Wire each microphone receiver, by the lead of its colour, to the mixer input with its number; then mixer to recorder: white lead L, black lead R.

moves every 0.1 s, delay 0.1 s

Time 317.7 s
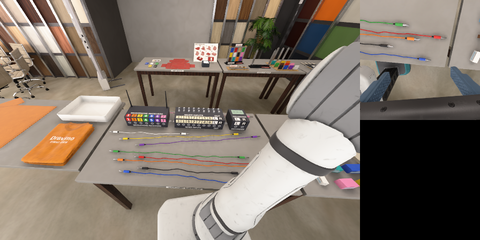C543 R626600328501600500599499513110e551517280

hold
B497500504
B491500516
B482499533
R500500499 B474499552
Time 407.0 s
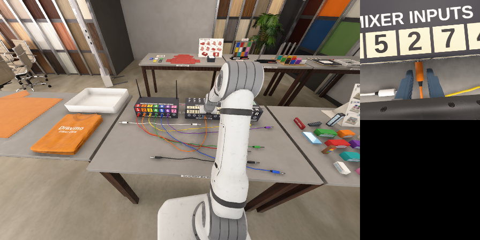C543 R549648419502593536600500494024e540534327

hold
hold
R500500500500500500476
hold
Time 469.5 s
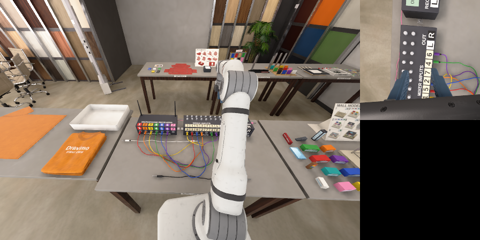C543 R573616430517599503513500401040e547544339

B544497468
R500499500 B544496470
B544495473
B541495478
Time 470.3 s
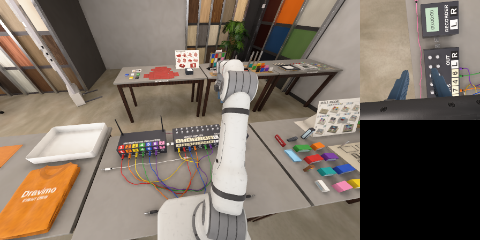C543 R574616430517599503513500401040e547544338

B509491509
hold
hold
R500499499
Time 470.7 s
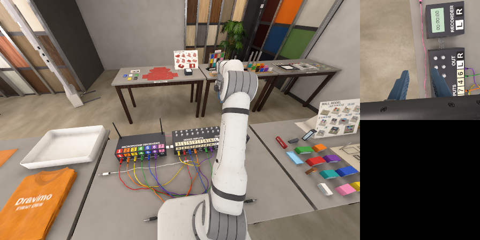C543 R573616430517599503513500401040e547544338

hold
hold
hold
hold
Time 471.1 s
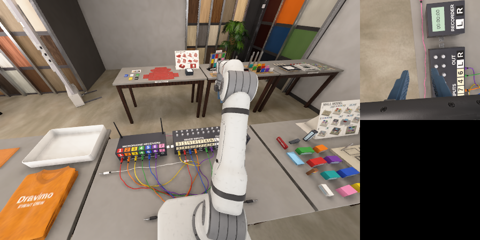C543 R573616430517599503513500401040e547544338

R519513500501500500484 B500500500
R537526499503501501500
R547533499503501501500
R546532499504500501500
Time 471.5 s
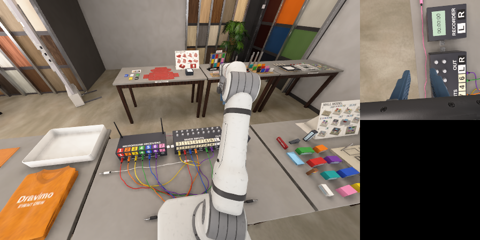C543 R581621430516599504513502401030e551546339

R544532499504500500500
R546532499504501500500
R546532499503501501500
R545532499503501501500
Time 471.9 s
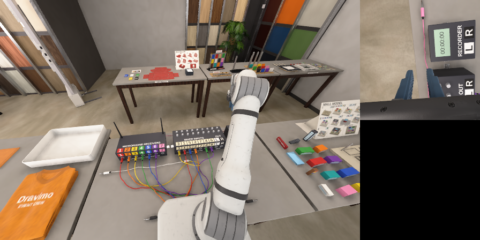C543 R600635429515598509512508401024e561551341

R545532500504501500500
R545532499504500500500
R544533500504500500500
R542536500504501500500
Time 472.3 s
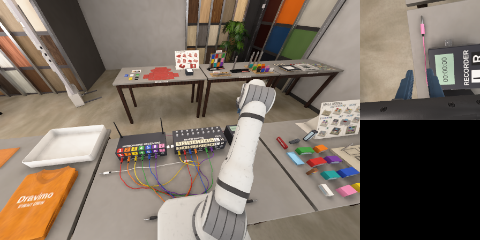C543 R620649429514598514511512401024e572560344

R538540501504501501500
R534543502505500501500
R529546502505500500500
R525544502505500500500
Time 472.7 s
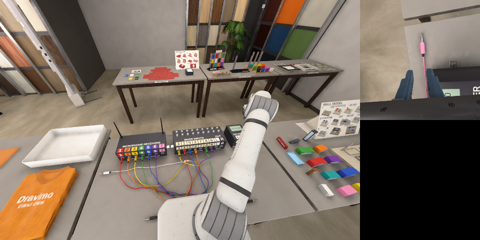C543 R638668430513597520510519402024e585577346

R514529502
hold
hold
hold
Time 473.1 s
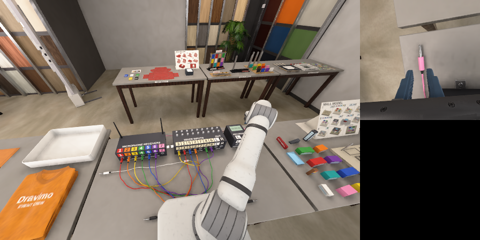C543 R643678430513596524510522403024e587583347

hold
hold
R500518503
R499535505
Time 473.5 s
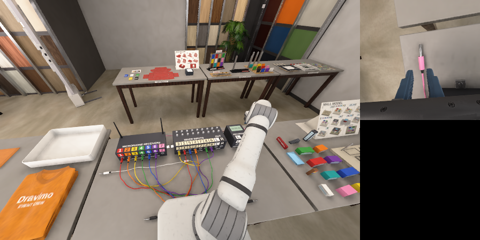C543 R643678430513596524510522403024e587583347

R499540506
R499529505
R499518503
R500511502500500500476
